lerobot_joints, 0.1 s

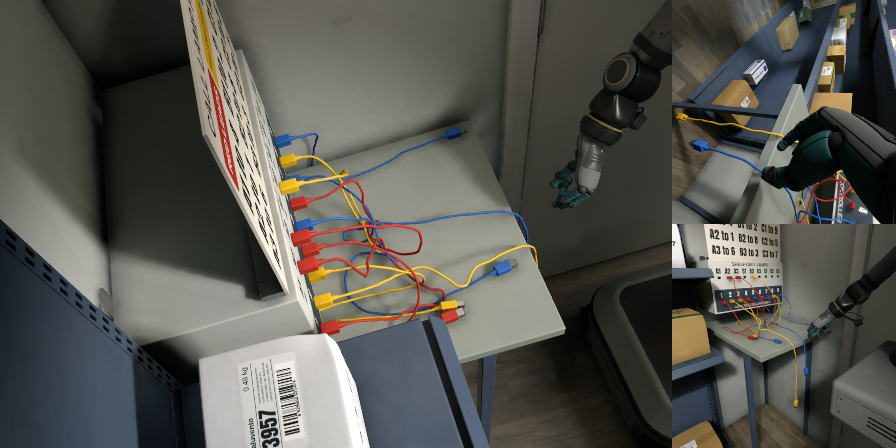R joints 91 44 60 133 43 10 -171, 426 -99 886, 53 -24 -82, 32 94 -7, 14, tips 13 20 105, 13 58 105, 6 36 62. Torso joints 578. Base. Camera 772 487 1883, 2 -55 -84, -96 22 -17
{"j1.pos": 91.4, "j2.pos": 44.3, "j3.pos": 60.2, "j4.pos": 133.2, "j5.pos": 43.3, "j6.pos": 10.5, "j7.pos": -171.0, "grip.pos": 18, "thumb_x.pos": 13.1, "thumb_y.pos": 20.1, "thumb_z.pos": 104.5, "index_x.pos": 12.9, "index_y.pos": 57.9, "index_z.pos": 105.1, "middle_x.pos": 5.6, "middle_y.pos": 36.3, "middle_z.pos": 62.2, "t1.pos": 577.7, "forward.pos": 0.0, "left.pos": 0.0, "turn_left.pos": 0.0}

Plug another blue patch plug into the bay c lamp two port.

{"j1.pos": 101.7, "j2.pos": 76.6, "j3.pos": 60.3, "j4.pos": 137.2, "j5.pos": 18.4, "j6.pos": -14.5, "j7.pos": -174.8, "grip.pos": 18, "thumb_x.pos": 12.3, "thumb_y.pos": 19.3, "thumb_z.pos": 104.5, "index_x.pos": 12.8, "index_y.pos": 57.8, "index_z.pos": 105.1, "middle_x.pos": 5.5, "middle_y.pos": 36.2, "middle_z.pos": 62.2, "t1.pos": 577.6, "forward.pos": -0.2, "left.pos": 0.0, "turn_left.pos": 0.0}
